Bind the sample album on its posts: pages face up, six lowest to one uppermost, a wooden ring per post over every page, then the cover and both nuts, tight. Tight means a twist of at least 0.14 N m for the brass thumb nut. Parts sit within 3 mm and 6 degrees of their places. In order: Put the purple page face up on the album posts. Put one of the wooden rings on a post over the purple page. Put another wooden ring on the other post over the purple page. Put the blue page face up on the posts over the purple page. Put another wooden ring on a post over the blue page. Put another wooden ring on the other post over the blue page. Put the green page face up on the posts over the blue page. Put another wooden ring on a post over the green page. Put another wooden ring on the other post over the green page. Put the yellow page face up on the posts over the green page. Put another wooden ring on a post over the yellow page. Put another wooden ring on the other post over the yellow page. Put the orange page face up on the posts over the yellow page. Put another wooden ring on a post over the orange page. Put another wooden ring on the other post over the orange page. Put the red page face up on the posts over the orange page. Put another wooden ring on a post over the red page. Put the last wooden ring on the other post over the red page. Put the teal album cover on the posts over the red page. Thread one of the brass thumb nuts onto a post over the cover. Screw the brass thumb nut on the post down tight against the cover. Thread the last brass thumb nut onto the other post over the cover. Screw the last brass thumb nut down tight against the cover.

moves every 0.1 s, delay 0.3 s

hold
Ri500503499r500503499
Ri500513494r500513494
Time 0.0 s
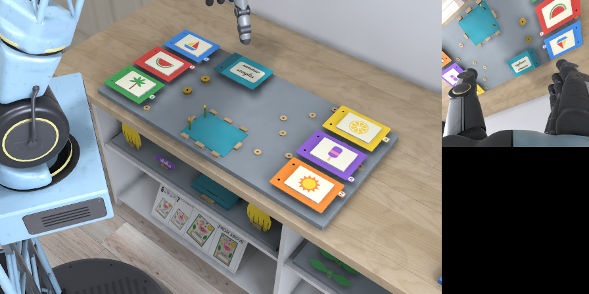C547 R501681532500600500468500595152t500408676i530590678m500590678r470590678e456546448

Ri500520490r500520490
Ri500528482r500528482
Ri500522485r500522485
Ri500515489r500515489
Ri500507494r500507494
hold
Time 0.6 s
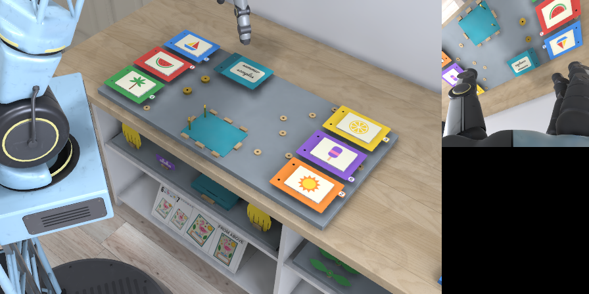C547 R501681532500600500469500595152t500407676i530614666m500590678r470614666e456546448

hold
R503501497500501500500t500504500m500497500
R507503492500503500500t500507500m500493500
R513506485500506500500t500510500m500490500
R518509478501508500500t500511500m500490500
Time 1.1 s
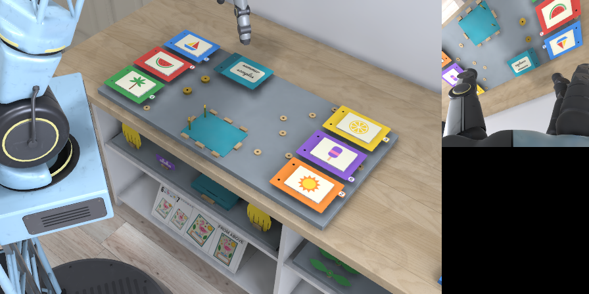C547 R501681532500600500469500595152t500407676i530621660m500590678r470621660e456546448

R524511472501511500500t500510499m500490499
R528513467501513500500t500508499m500489499
R531515464501514500500t500506499m500489499
R532516463501514500500t500506500m500490500
R532515463501514500500t500507500m500490500
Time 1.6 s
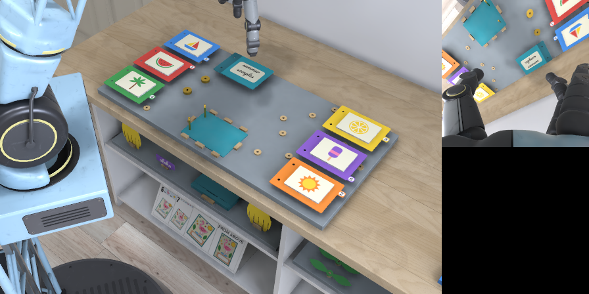C547 R510685522500600501482499598129t500422676i530621661m500575678r470621661e458546446

R532515463500514500500t500508500m500489500
R531515463500514500500t500508500m500488500
R531516463500515499500t500509500m500488500
R532515463501515499500t500509500m500488498
R532515463501514499500t500509500m500489493
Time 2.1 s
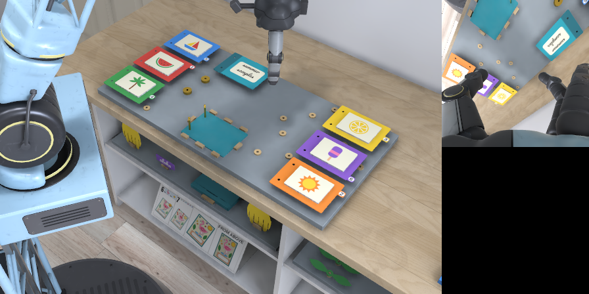C547 R527694504500600502507498600104t500431676i530621661m500558678r470621661e464548441

R532515462501514500500t500509500m500495498
R531516463500514499500t500509500m500496496
R531517464500514499500t500509500m500499498
R530519465500514499500t500509496m500498497
R529523467501514499500t500506496m500500499
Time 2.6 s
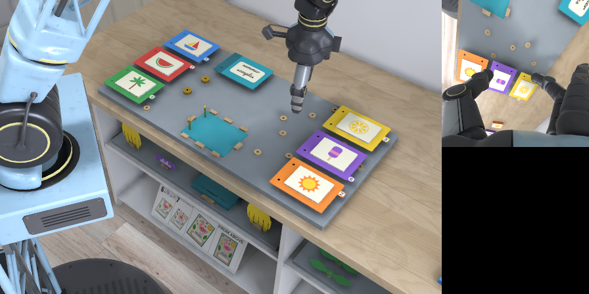C547 R544702485501600504533496594077t500443676i530621661m500544674r470621661e473552436

R525527470501514499500t500506500i500502498m500490497r500502498
R519529477500513499500t500502498i500504496m500500499r500504496
R513529485500510499500t500503499m500499500
R507526492500507499500t500509498i500502498m500493499r500502498
R503521496500505499500t500500498i500505495m500503501r500505495
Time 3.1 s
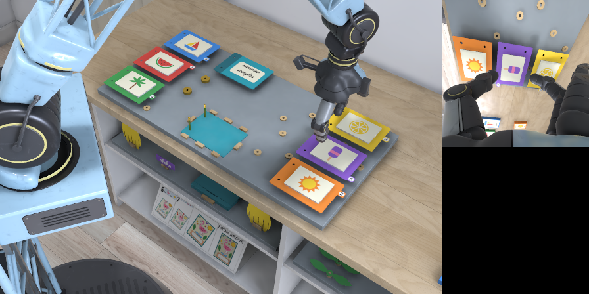C547 R559713469502600505555495583061t500453674i530620661m500537670r470620661e484558432

R501513499t500500499i500505495m500501500r500505495
Rt500498497i500503497m500507501r500503497
Rt500499497
hold
Ri500503497r500503497
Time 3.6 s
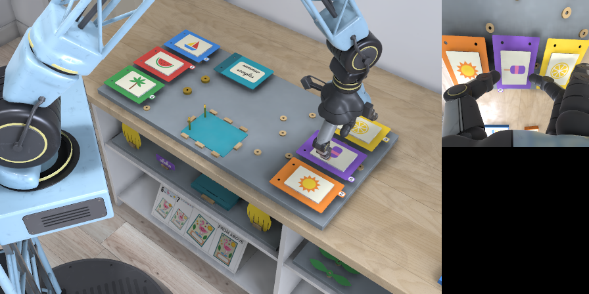C547 R561724466503600504563495577058t500457671i530619662m500538670r470619662e492565434

R500502500i500504496r500504496
R501506500i500505496r500505496
R501509500
R501509501
R500509501i500505496r500505496
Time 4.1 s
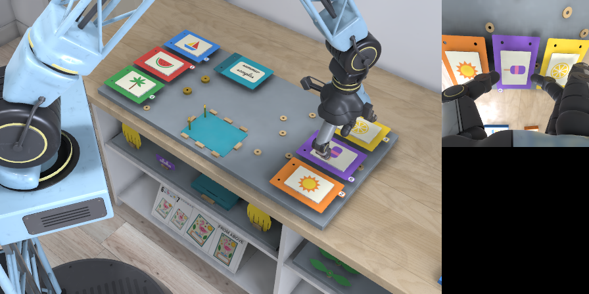C547 R561725466504600504563494577062t500456669i530616665m500541671r470616665e492565434

R500509500i500504496r500504496
R500509500
R500509500i500503497r500503497
R500508500t500502498m500499500
R500507500t500504499i500503497m500494499r500503497
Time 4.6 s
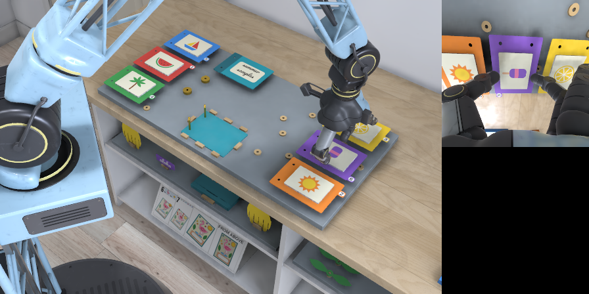C547 R562729466504600504563495577062t500457668i530621660m500541671r470621660e494568435

R500506500t500507499i500499500m500489498r500499500
R500507500t500510498i500496504m500484496r500496504
Rt500507499i500494504m500490498r500494504
R499507500t500504500m500495499
R499507500t500502500i500496503m500494498r500496503
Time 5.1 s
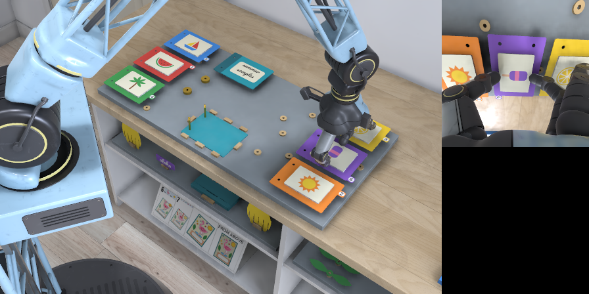C547 R562732466504600504563495577055t500459667i530617663m500537669r470618663e496569436

Rt500503499i500493505m500493497r500493505
Rt500504499i500492505m500491496r500492505
Rt500505499i500496503m500490496r500496503
Rt500506499i500497502m500488496r500497502
R499502501t500506498i500496502m500487495r500496502
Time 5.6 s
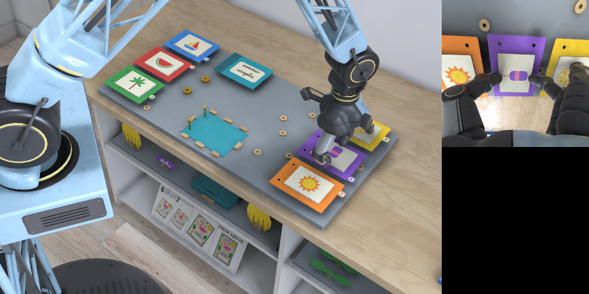C547 R562732466503600504563495577051t500462664i530610669m500537668r470610669e496570436

R499496500i500499501r500498501
R497486501t500507498i500498501r500498501
R494475502t500508497i500497501r500496502
R483471506500500500500i500500499m500489496r500496502
R468473510499500501500i500498501
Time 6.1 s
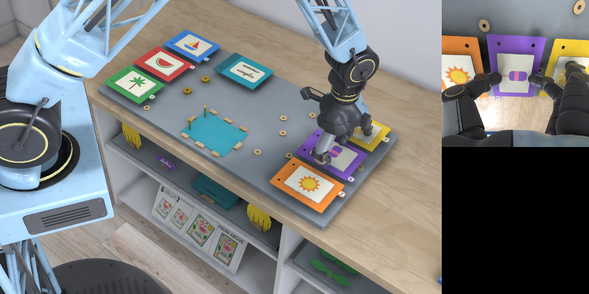C547 R562731466504600504563495577051t500461664i530606672m500536667r470604672e496569436

R455481513i500495502r500497501
R449489515499500501500
R447496516499500502500r500497501
R447498517i500496502r500496502
R446499516499500502500
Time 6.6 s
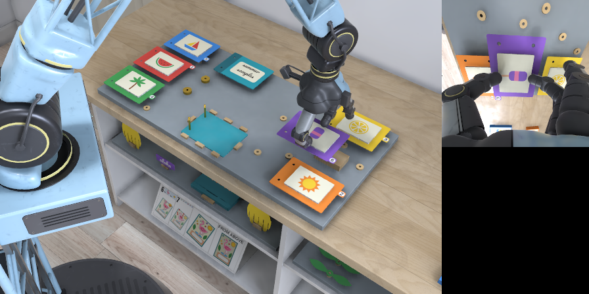C547 R547719470503600503563495577051t500461664i530600674m500536667r470599674e483559436

R446500516
R447500516499500501500
R449501516499500501500
R454501514499500502500
R460502512499500502500
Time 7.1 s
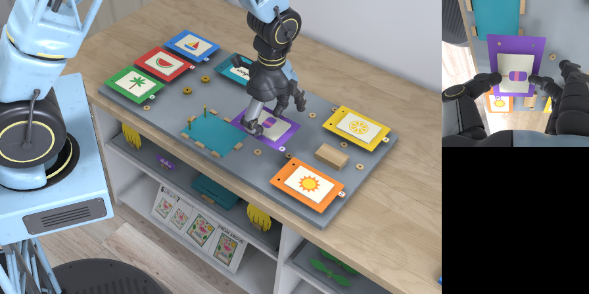C547 R520719478502600502563497577051t500461664i530595676m500536667r470595676e470551442

R469504509
R476507507
R486506504
R493503501
R499500501500500501500
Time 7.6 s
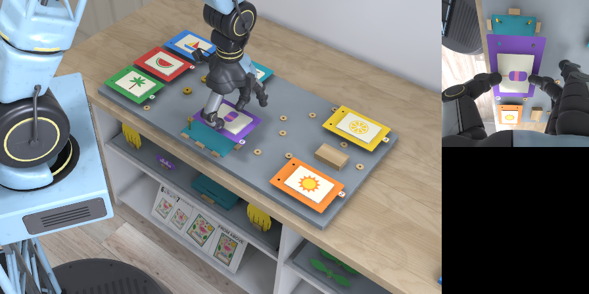C547 R499720484501600500563499577051t500461664i530595677m500536667r470595677e459547448

hold
R501500500
hold
hold
R496501503
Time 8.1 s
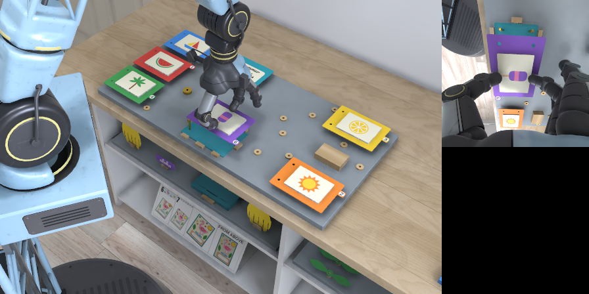C547 R496721485500600500563500577051t500461664i530595677m500536667r470595677e459548450

R493502506
R491503508
R491503507
R493504505
R496505503
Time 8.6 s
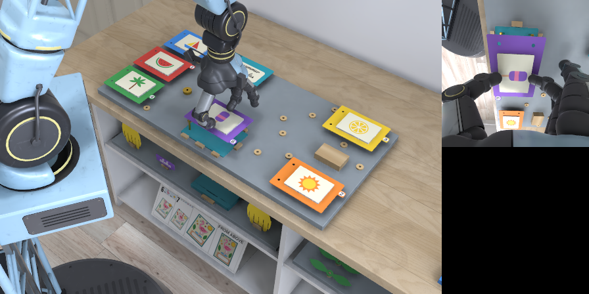C547 R494722486500600500563500577051t500461664i530595677m500536667r470595677e459548451

R498506502
R499506501
R500505500
R501505500
R500506500
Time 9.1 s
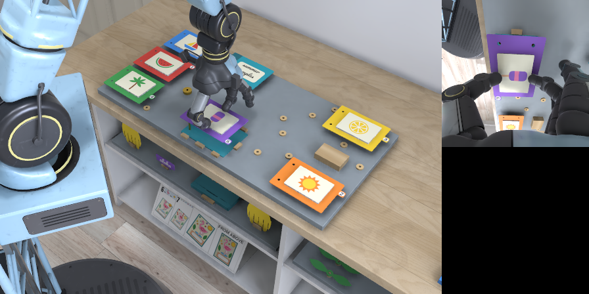C547 R492724488499600500563500577051t500461664i530595677m500536667r470595677e459549454

R500506500
R500504499
hold
R500500500
hold
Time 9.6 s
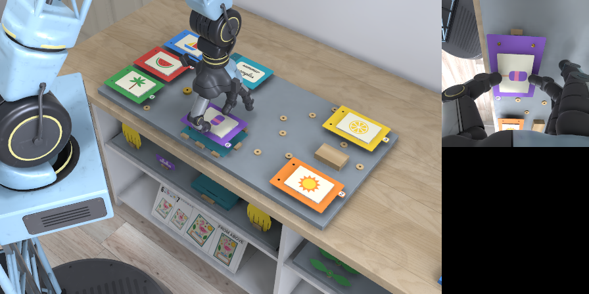C547 R492727488499600500563500577051t500461664i530595677m500536667r470595677e461551456

R500501500
R500507500
R500514500
R500517500
R499515499
R500510500500499499500
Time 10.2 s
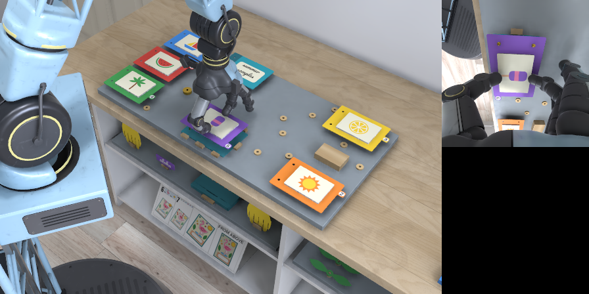C547 R492728488500600500563500577051t500461664i530595677m500536667r470595677e462552457

R500507500
hold
hold
hold
hold
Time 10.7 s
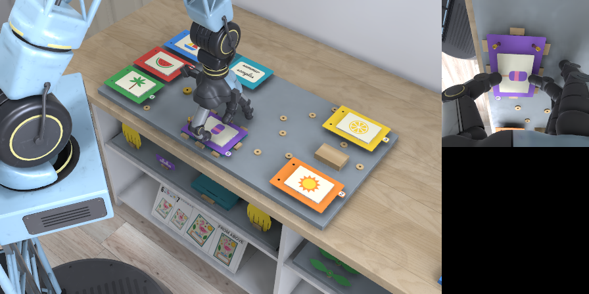C547 R492735488500600500563500578051t500461664i530595677m500536667r470595677e466556462

Rt500507497m500492498
R500499500t500502499m500497499
R500497500t500500501m500500501
R500496500m500501501
Rt500499502m500501502
Rt500496505i500507497m500503504r500507497
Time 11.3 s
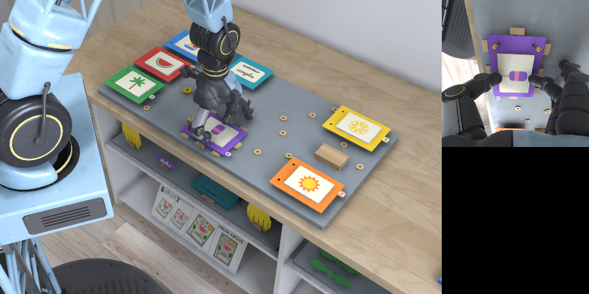C547 R492735488500600500563500578051t500462664i530595677m500536667r470595677e466556462

Rt500496504i500517491m500504503r500517491
Rt500496503i500517490r500521487
R500498499t500501498i500523483m500500497r500523483
R501493500500497500500t500506491i500517487m500496492
R503488500500493500500t500511489m500493490
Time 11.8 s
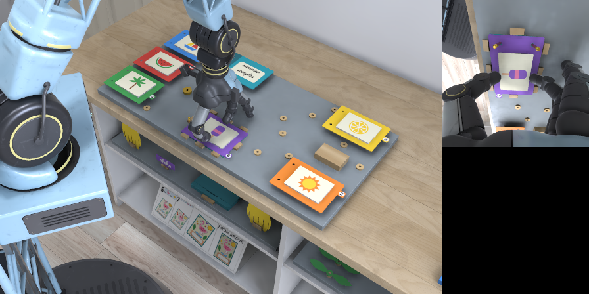C547 R492734488500600500563500578058t500458668i530601674m500539671r470601674e466555461

R513486499501483500500t500510491m500491492
R524487499501473500500m500490496
R533490499501467500500m500490499
R536494499501465500500t500502500m500495500
R538497499502464500500t500503501m500495500
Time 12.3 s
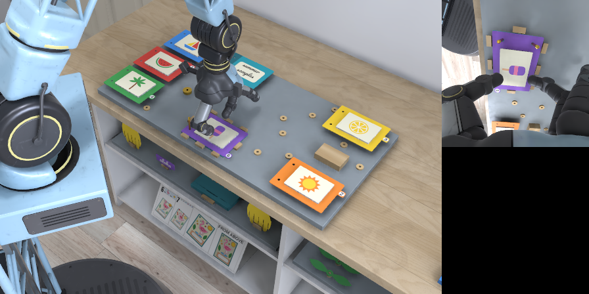C547 R494730488500600500553499585044t500466660i530625657m500533661r470624657e465553457

R538499499502464500500t500504501m500496500
R538501499502465500500t500505501m500496500
R537502500502465500500t500505500
R538505499502464500500t500504500
R536508499501464501500t500499500m500499500
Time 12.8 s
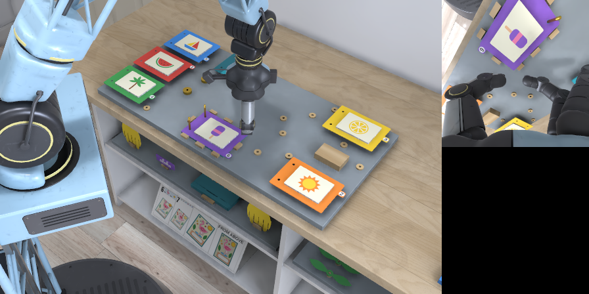C547 R512727488499600503494497600029t500471658i530625657m500523660r470624657e478556442

R531513499501467501500t500501499i500498501m500496498r500498502
R523518500501471500500t500501500i500499500m500499500r500501500
R513519499501481500500m500499500
R504516500501491500500t500502500i500502499m500502501
R501510500
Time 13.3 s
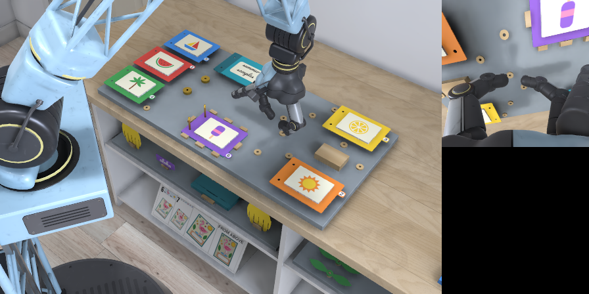C547 R530730488496600504436495577022t500474658i530624657m500520660r470624657e495567429

R499503500500499499500
hold
hold
R500503501
R500506503t500502500m500498500
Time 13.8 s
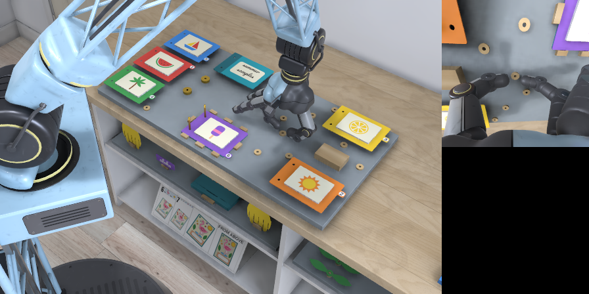C547 R534737488495600504423494563020t500476658i530625656m500520660r470625656e501573428

R500507503t500505500m500495500
R499505501
R499503499t500504500m500495500
Rt500504500m500495500
R500501500m500495500
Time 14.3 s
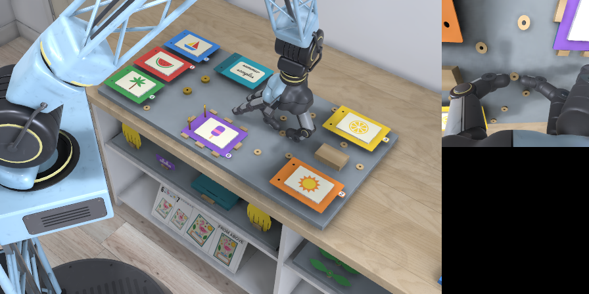C547 R533738489495600504423494563017t500478658i530625657m500519660r470625656e502574429

Rt500499500m500499499
Rt500501498i500498502m500496497r500497503
Ri500493506m500495496r500493506
R500500500t500503498i500492507m500494497r500492506
R500496500t500503499i500492507r500492506
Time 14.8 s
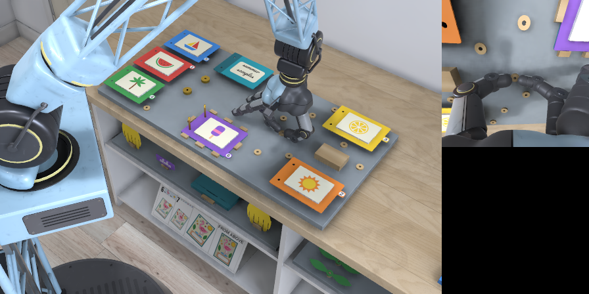C547 R533739489496600504423494563010t500482658i530625657m500515661r470625656e502575430

R500490500i500492506r500492506
R499480500r500492505
R495472500i500495503m500495498r500492505
R486465501i500495503r500492505
R476463502i500495503r500492505
